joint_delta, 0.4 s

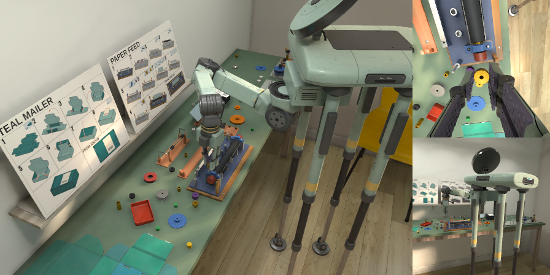R joints 35 102 -69 130 -67 98 -137, 508 182 943, 0 1 -100, -83 56 0, 22. Torso joints 620. Base. Camera 499 1197 1826, 2 -80 -61, -100 -2 0

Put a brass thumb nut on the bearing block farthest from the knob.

R521439494577469515330488 B500500500
